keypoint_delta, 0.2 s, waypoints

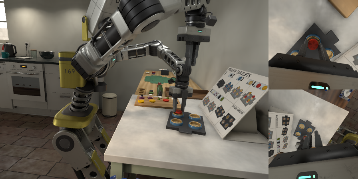R 207 49 623, 0 100 0, -90 0 -44, 12. L 249 313 842, 0 100 0, 97 0 25, 36. Base. Camera 362, 1 25 97, 100 -5 0

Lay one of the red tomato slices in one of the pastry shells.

R500500500 L500505500496500499504500501 B500500500
